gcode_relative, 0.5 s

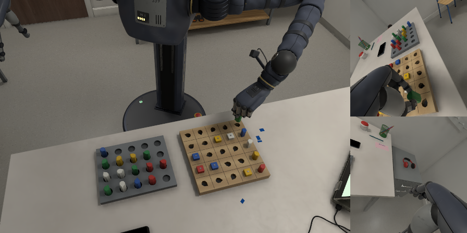R 474 -294 1062, 0 0 -100, 100 0 0, 96, tips 15 -12 123, 21 106 124, 4 106 125, -13 107 122, -28 104 102. L 330 401 834, 1 0 -100, -74 68 -1, 5, tips 15 -32 124, 16 -59 125, 7 -45 62, -10 -43 56, -22 -42 51. Camera 944 346 1526, -60 -18 -78, -30 96 1

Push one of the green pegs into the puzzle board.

T2 G91 G1 X-3.3 Y1.9 Z-17.1 A0.2 B0.2 C1.9 S0.0
